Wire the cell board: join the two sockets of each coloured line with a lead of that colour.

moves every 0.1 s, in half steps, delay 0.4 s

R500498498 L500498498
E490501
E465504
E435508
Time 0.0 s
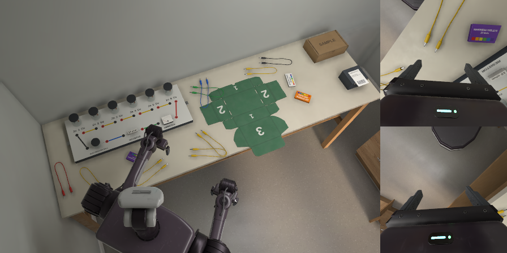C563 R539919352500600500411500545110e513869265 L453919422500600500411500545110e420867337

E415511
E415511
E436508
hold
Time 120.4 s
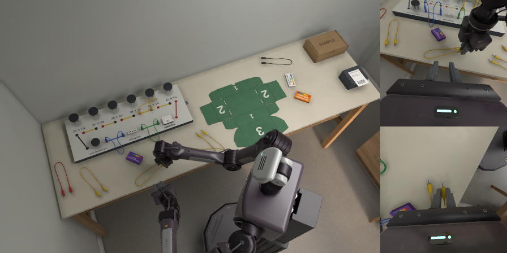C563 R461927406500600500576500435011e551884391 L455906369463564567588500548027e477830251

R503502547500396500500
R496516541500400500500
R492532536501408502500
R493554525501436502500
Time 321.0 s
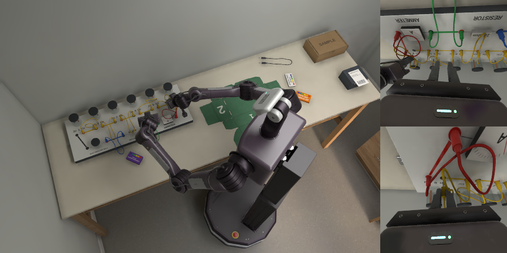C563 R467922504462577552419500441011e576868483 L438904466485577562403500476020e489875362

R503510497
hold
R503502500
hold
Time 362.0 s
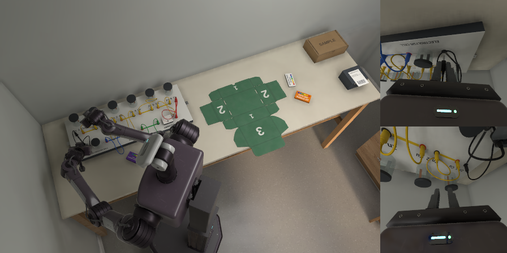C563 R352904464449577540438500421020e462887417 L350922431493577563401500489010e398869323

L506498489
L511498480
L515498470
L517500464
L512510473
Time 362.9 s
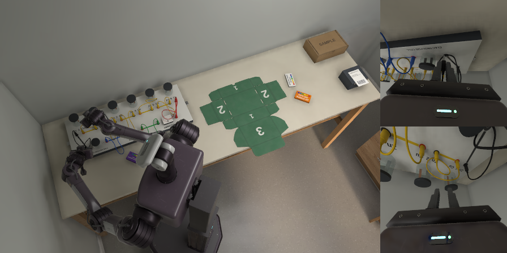C563 R352904464449577540438500421020e462887417 L353923424493577563401500489010e400874316

L499498507
L494496516
L487496525
L483498531
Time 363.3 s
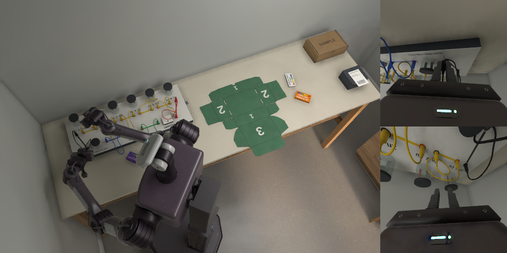C563 R352904464449577540438500421020e462887417 L352926424493577563401500489010e400874316

L485498530501500502500
L486498528
L489498520
L495496509
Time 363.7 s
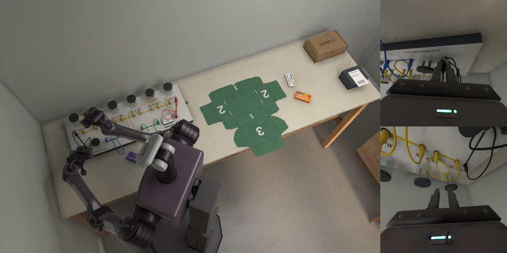C563 R352904464449577540438500421020e462887417 L350925429493577563401500489010e398869323

hold
L507494491
L514494481
L516494476
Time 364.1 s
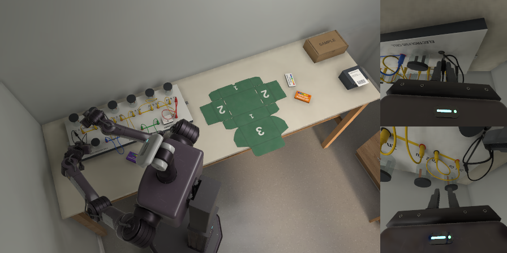C563 R352904464449577540438500421020e462887417 L347926435493577564401500489011e397864329

L514492477
L511494484
hold
hold
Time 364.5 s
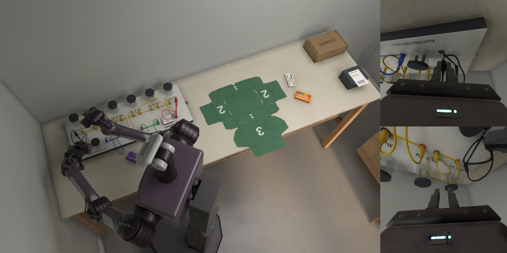C563 R352904464449577540438500421020e462887417 L348925433493577564401499489011e398868325

hold
hold
hold
L504500498
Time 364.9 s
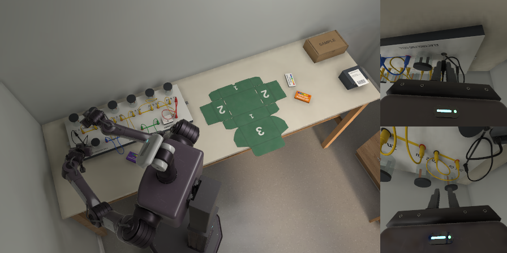C563 R352904464449577540438500421020e462887417 L350924430493577564401499489011e398869323

hold
L503504501
L502508499
L503508497
L503508497
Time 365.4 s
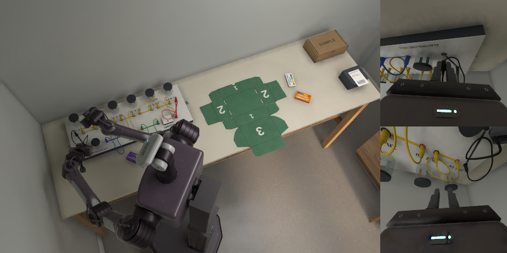C563 R352904464449577540438500421020e462887417 L350925431493577564401500489011e398869323

L503506497
hold
L503502497
hold
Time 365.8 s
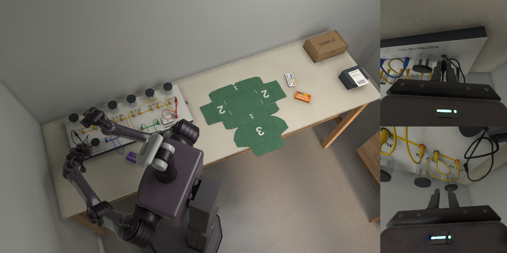C563 R352904464449577540438500421020e462887417 L350927431493577564401499489011e399869323

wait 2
L503506497
L503514497
L503524497
L503530497
L503536497
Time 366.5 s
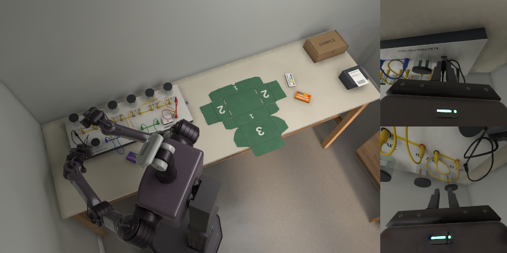C563 R352904464449577540438500421020e462887417 L350927431493577564401499489011e399869323

L503536497
L503532497495500498500
L503530497
L503522497
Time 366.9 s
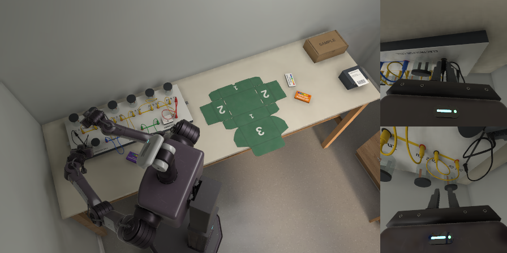C563 R352903463449576540438500421020e462887417 L350929431492575565401499489011e399869324

L503512497
L503502497
L503494497
L504492498
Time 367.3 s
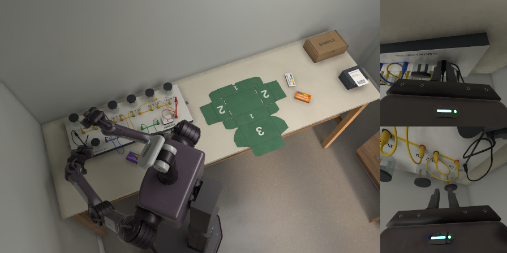C563 R352904463449577540438500421020e462887417 L350930431493575566401499490011e399869324

hold
hold
hold
L504494498
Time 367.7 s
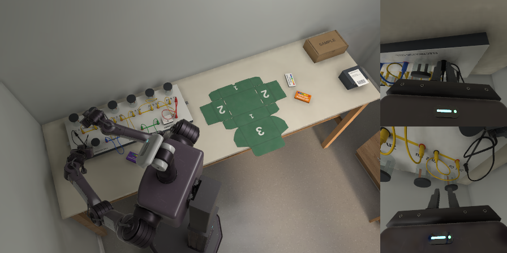C563 R351904464449577540438500421020e462887417 L350930431493577564401500490011e399869324

L504498498500500500510
L504498498500500500509
hold
hold
R504498498 L502498495
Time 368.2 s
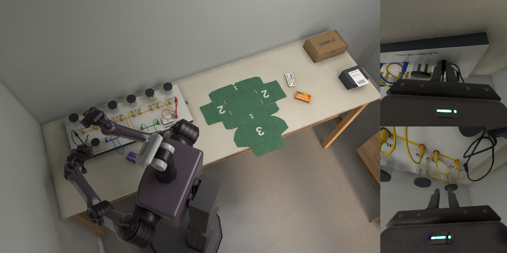C563 R352904464449577540438500421020e462887417 L350930431493577564401500489011e399869324

R511496504 L502488490
R525492513500500500520 L504474483
R553484532 L505444472
R578478549 L507418460
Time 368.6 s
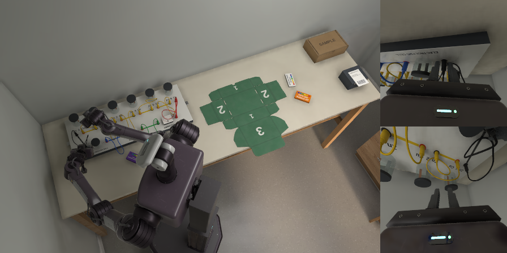C563 R352904464449577540438500421020e462887417 L350930431493577564401500490020e399869324

R586474554 L509410450
R580478550 L510410441
R554486534 L511414425
R524492516 L514420411500500500520e484500448
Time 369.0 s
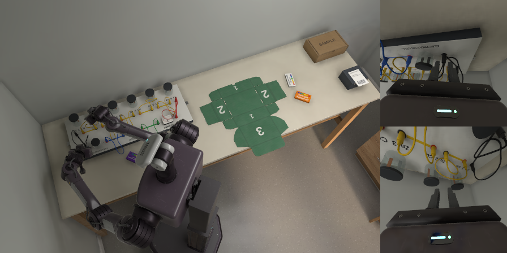C563 R360902470449577540438500421027e466889417 L350921427493577564401500489020e398871320

R508496503 L514434405e476490430
L515452404e471480412
L519472403e475474397
L520492404e486472391
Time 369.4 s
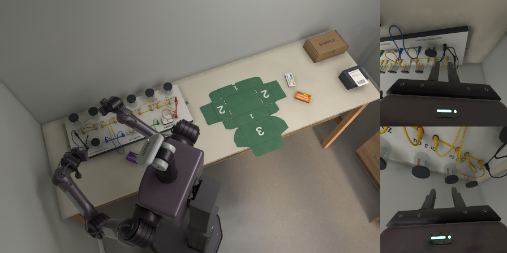C563 R375898480449577539439500421040e473892413 L353899410492577564401499489020e396873307

L519512407e497468386
L517526414e505466391
R502498499 L513524440e510478428
L509516466
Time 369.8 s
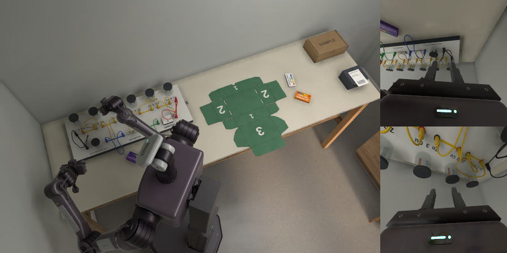C563 R375898479449577539438500421040e473892413 L356892389492577564401499489040e392869285

L505506487
hold
hold
hold
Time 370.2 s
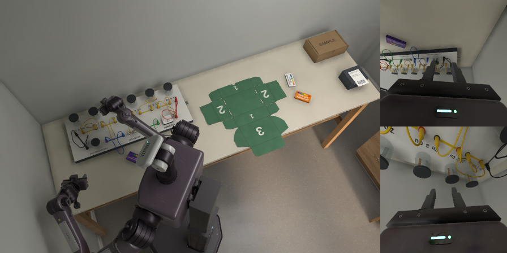C563 R375898479449577540438500421040e473892413 L359897375492577564401499489040e394864267

hold
hold
hold
L501500502
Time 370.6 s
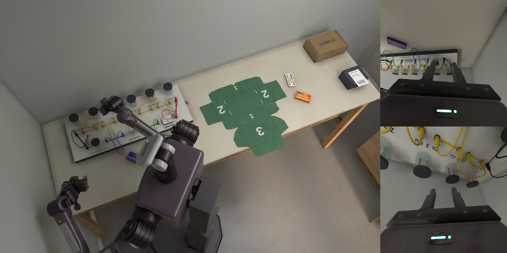C563 R375898479449577540438500421040e473892413 L359898375493577564401499489040e394864267

hold
hold
hold
hold
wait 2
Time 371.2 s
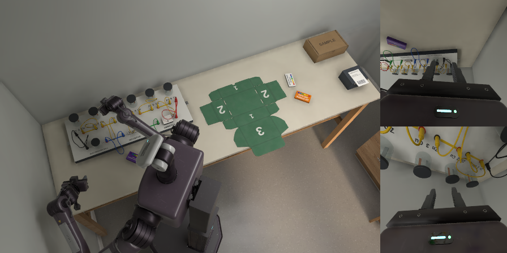C563 R375898479449577540438500421040e473892413 L358898376493577564401499489040e394864267

hold
hold
hold
hold
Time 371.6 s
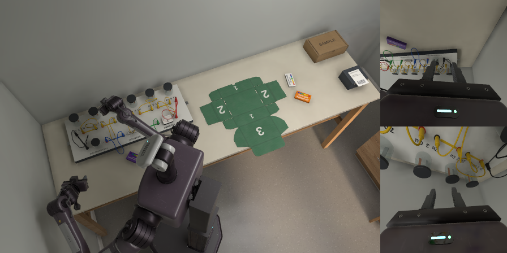C563 R375898479449577540438500421040e473892413 L358898375493577564401499489040e394864267

hold
hold
hold
hold
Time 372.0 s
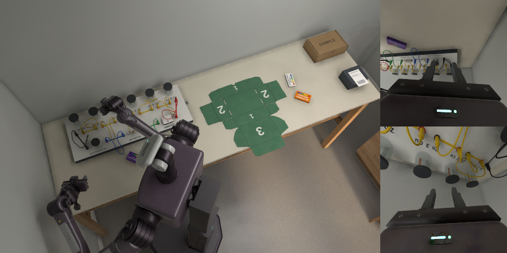C563 R375898479449577540438500421040e473892413 L358898375493577564401499489040e394864267

done
